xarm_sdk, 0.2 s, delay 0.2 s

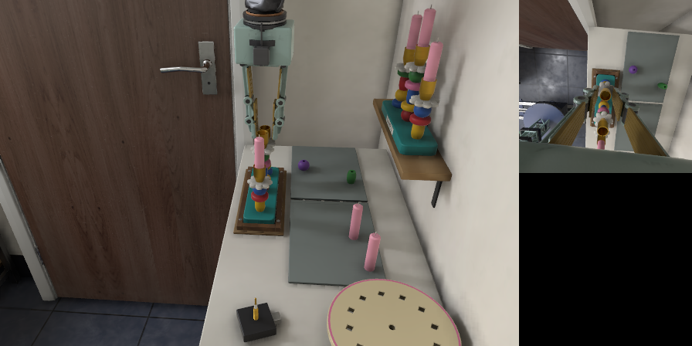R 651 626 158, 0 0 -100, 100 -7 0, 36. Base. Camera 711 -254 599, -7 84 -54, 100 8 -1
arm.set_servo_cartesian([650.6, 626.0, 158.3, 179.9, 0.1, 86.1])
arm.set_gripper_position(175)
base.move(0.0, 0.0, 0.0)

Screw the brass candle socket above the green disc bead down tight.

arm.set_servo_cartesian([650.9, 625.9, 158.1, 179.9, 0.2, 124.0])
